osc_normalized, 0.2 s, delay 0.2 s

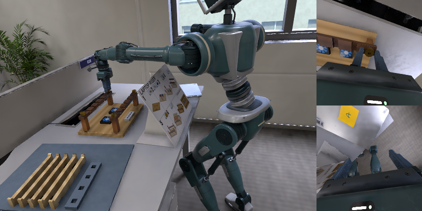R 327 -133 209, 0 0 -100, 0 -100 0, 110. L 616 364 128, 0 0 -100, 58 -81 0, 32. Base. Camera -602 930 605, 71 -55 -43, -64 -76 -9

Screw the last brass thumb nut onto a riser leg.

[0.000, 0.000, 0.000, 0.000, 0.000, 0.000, -1.00, 0.000, 0.001, 0.002, -0.005, 0.012, 0.714, 0.41, 0.000, 0.000, 0.000]
